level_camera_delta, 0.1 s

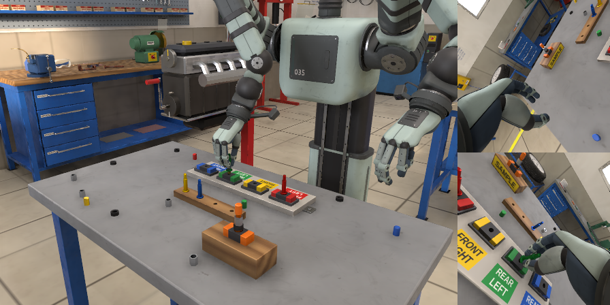R -1 350 894, 1 100 2, -67 2 -74, 2, tips 12 30 105, 20 47 105, 5 44 105, -8 35 50. L 287 257 602, 0 100 1, 84 -1 55, 34, tips 13 -16 104, 20 -62 105, 5 -63 105, -9 -34 55. Base. Camera 411, 0 34 94, 100 0 0

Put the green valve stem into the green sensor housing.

R500503500500500500498t500505499i499497500m500498499r500500500 L500500500500500500501t500501500i500500500m500500500r501501500 B500500500
